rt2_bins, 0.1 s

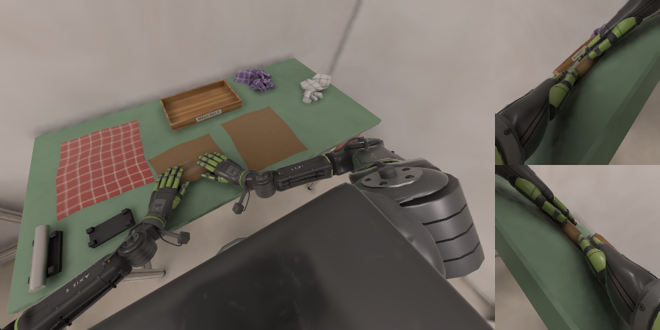R 399 -74 811, 41 23 -88, 76 44 47, 30, tips 55 104 75, 27 145 95, 4 154 102, -18 145 97, -40 123 85. L 396 80 812, 41 -23 -88, -76 44 -47, 30, tips 55 -104 75, 26 -145 95, 5 -153 102, -18 -145 97, -40 -123 85. Base. Head -28 58. Camera 82 -32 1389, 47 -25 -85, -47 -88 0

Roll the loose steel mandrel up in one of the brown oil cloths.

0 125 129 127 128 128 128 176 128 128 128 128 128 129 128 128 128 128 128 128 128 128 128 125 128 128 128 128 128 178 128 128 128 128 127 127 128 128 128 128 128 128 128 128 128 128 128 128 128 128
